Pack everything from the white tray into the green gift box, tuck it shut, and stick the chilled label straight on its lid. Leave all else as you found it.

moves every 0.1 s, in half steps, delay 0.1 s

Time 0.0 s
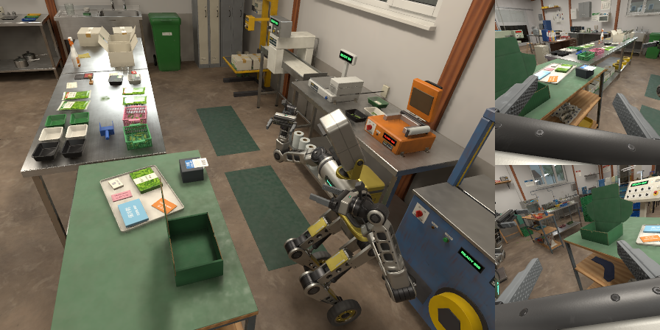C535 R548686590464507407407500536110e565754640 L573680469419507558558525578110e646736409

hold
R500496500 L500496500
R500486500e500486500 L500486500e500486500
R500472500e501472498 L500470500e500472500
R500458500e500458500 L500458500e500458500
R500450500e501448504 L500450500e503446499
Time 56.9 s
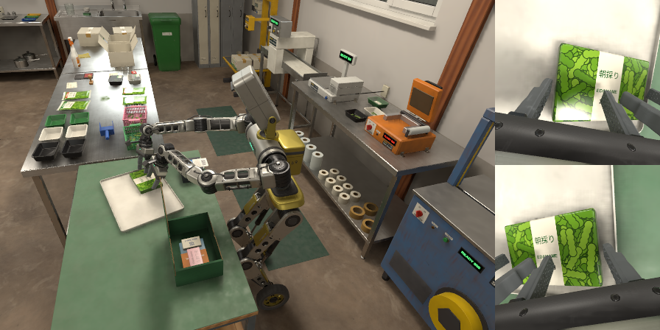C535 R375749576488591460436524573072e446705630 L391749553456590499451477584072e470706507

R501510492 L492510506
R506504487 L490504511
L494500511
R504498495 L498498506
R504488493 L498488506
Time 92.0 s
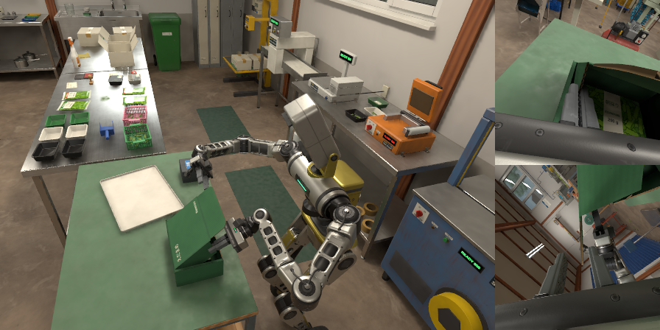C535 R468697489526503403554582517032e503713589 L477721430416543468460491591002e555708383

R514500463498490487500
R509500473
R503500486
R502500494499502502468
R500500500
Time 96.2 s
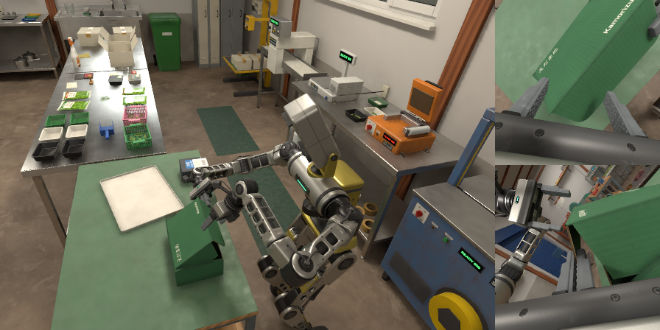C535 R471719481532499405423558473002e509735577 L477707448452587509571533562091e543686391

R495506496497500514500 L474530548492550485500
L472534547497540491500
L473538535499524496500
R498502499 L478538522498510499500
L484530510
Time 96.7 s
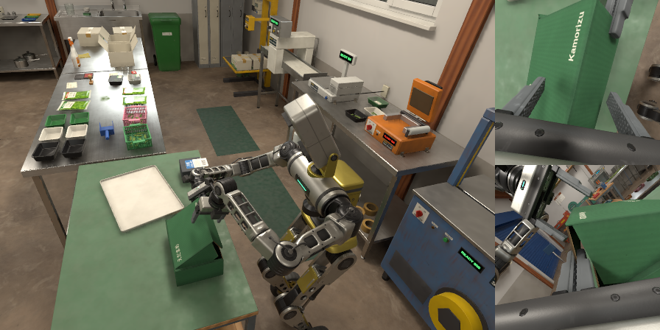C535 R470720481532499405418550472002e508735576 L470716459466592519591527531091e536689400

L492520506500500500491
L496510501
R501500498502502501510
R503500499502502501508
R504498501
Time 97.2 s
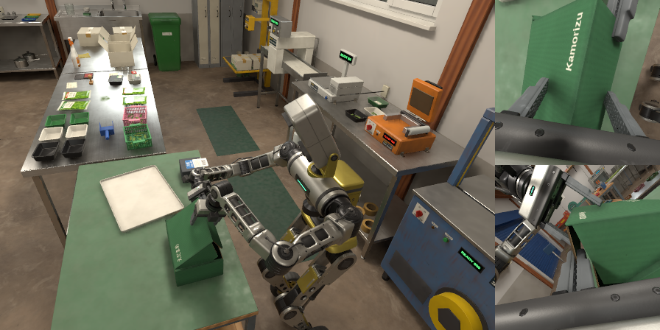C535 R470720481532499405418550472010e509735576 L469719460466592519591527531082e535690400

R498498512
R493498527
R480498542504500499500
R467500548509502497500 L499502497
R450502530521506494500
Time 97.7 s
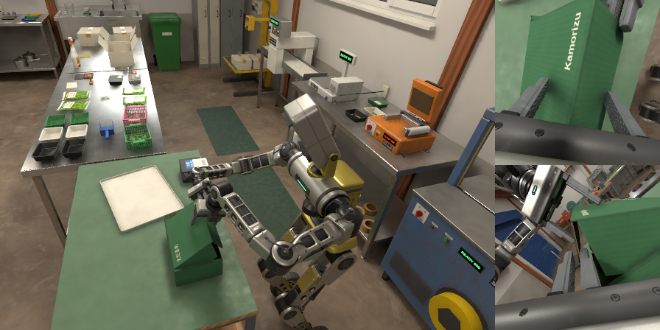C535 R467720487531502405418551474010e508732580 L469719461466592519591527531082e535690400

R436502502530508493500
R425490484539512490500
R422478476546518488500
R425472477548520489500
R432472477547522490500
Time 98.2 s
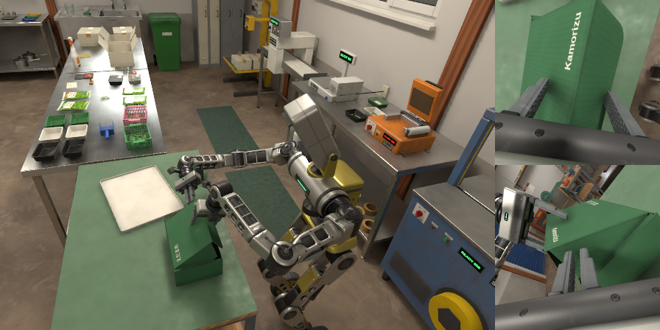C535 R449717486522531408422562502010e495716572 L469719460466592519591527531082e535690400

R445480469545524492500
R461492453540524492500
R480512439540526492500
R494524429542528493500
R502530423542530495500
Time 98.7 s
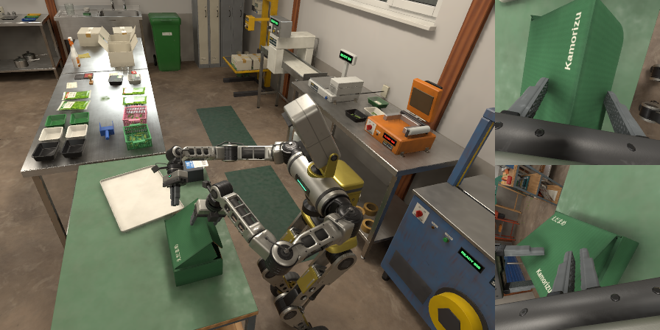C535 R439716474507564424432559543010e488701558 L469719460466592519591527531082e535690400

R503530421539530496500
R502524435530524499500
R502516454519516500500
R499508477509510499500
hold
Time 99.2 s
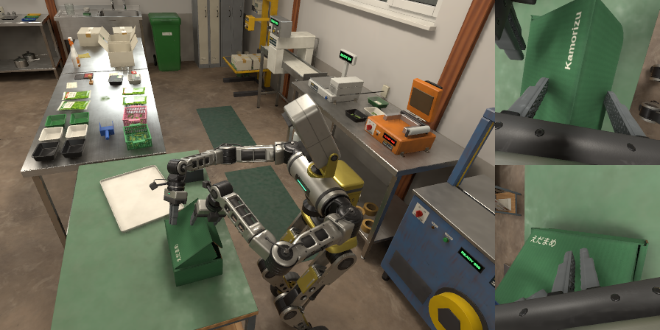C535 R440721458495583444444544570010e486694543 L469719460466592519591527531082e535690400

R501502498500500500500
hold
R500500500
hold
R500502500
R500504500
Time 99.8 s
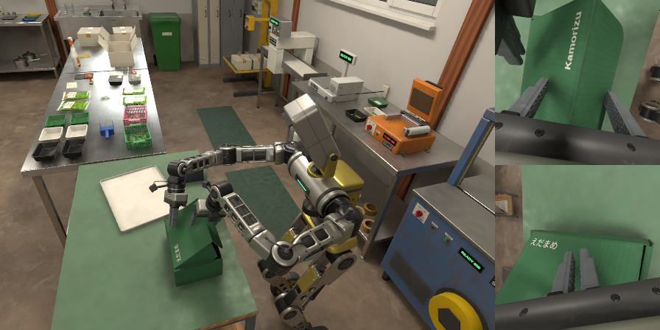C535 R440722458495583444445544571010e486695543 L469719460466592519591527531082e535690400

hold
hold
hold
R502510501500498500500 L494504500499498502500
R503516503 L492504499
R505518504500498500500 L491504501499498502500
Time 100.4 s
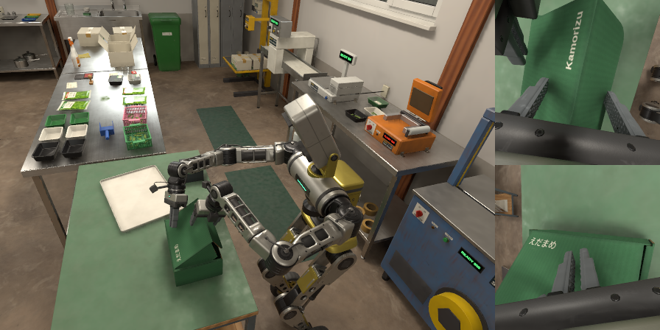C535 R440724458495583444444544570010e486696543 L468719460466592519591527532082e535690401

R503514503500498500500
L497500503500500506500
L496500501499500510500
L494502500495500515500
R500502500 L492502497494500519495
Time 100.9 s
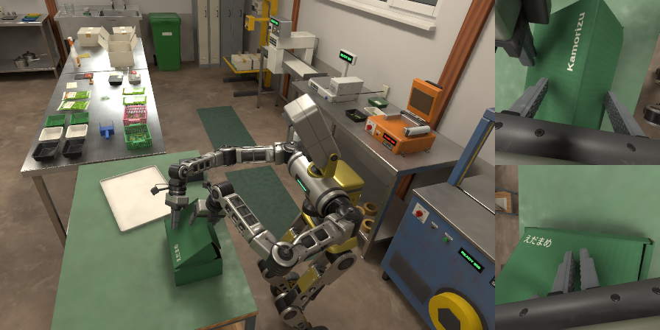C535 R441725458496583444444544570010e487697544 L467719460460590517589534532082e536690400

L492504497492500523500
L492506497492500523492
L492508497494500517500
L494506498496500511500
hold
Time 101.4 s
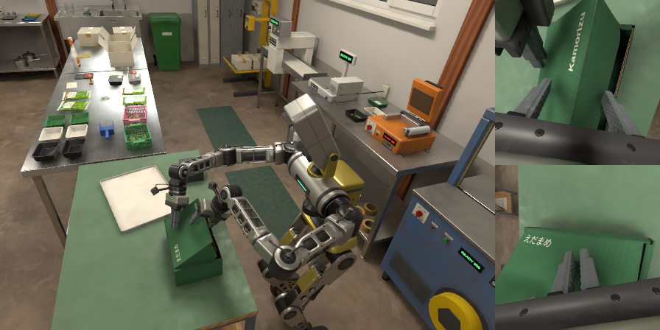C535 R441726458496583444444544570010e487697544 L466720460446583512582549529074e538691397

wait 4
R500502500
hold
hold
R500504500 L497504501499500504500
L499508502498498506500
R502506501 L502514501497498509500
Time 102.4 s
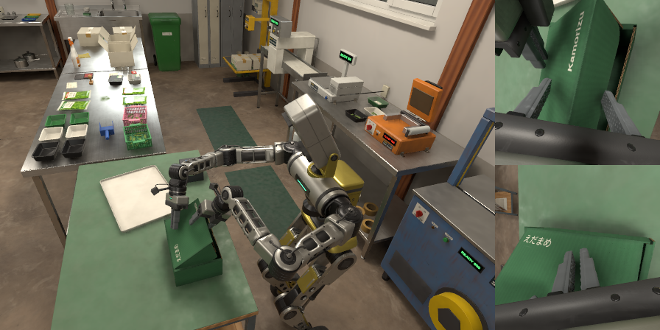C535 R441726458495583444444544570009e487697544 L466721460444582511581551529074e538692397

R504508501 L504518501496500511495
R504510501 L506520502
R504510501 L506522502499500504497
R504510501 L506520502500500500500
R501504503 L506514502503500492525
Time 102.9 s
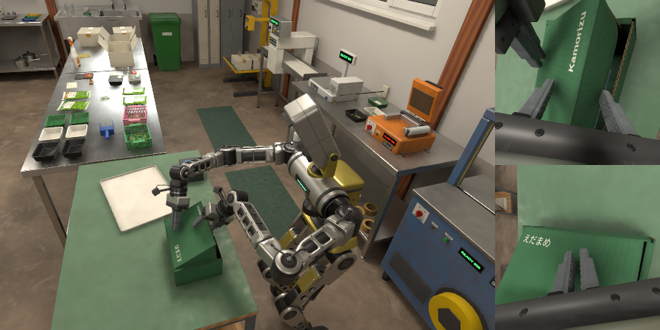C535 R442727459495583444444544570009e487698546 L468726461439579509578556528067e539695395

R501490509 L515514505507500479500
R503474518500500500517 L525516508510500470500
R501448522496502499500 L522518509507502479500
R503434524494508498500 L516526508
R511444537492512499500 L513536506501500496500
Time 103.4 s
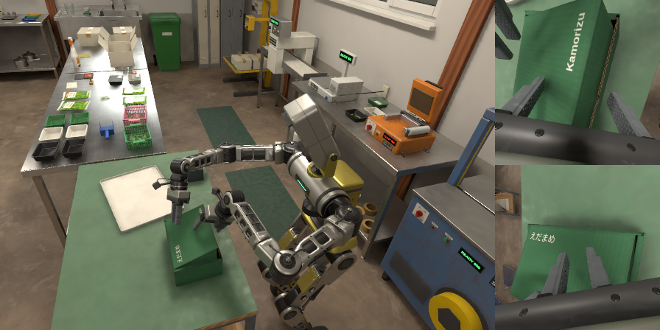C535 R442718463495582442446546570026e486695550 L472730462452587514585542531092e539696396

R519466557490512499500 L509538505
R526490580486514497500 L505536504
R530504594484518499500 L504534501
R536512602482520498500 L502526501
R537514605480520496500 L502516501
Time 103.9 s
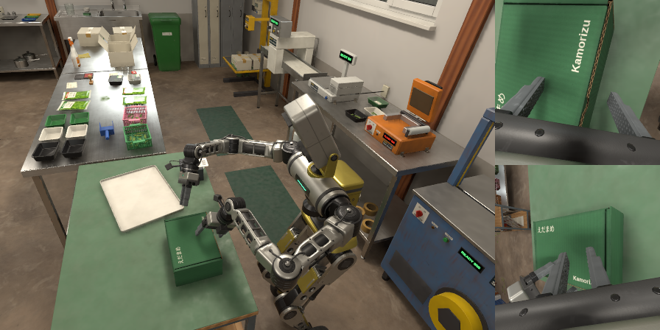C535 R449715484486573434457556571026e493700578 L473738462453587514586541531092e540700396

R536514607478520495500
R536514607477522494500 L502502501
R536512607477522494500 L509492499
R536512607477520494500 L516476495501500498460e506482489
R536512607475518494500 L518452485498500499460e506470487
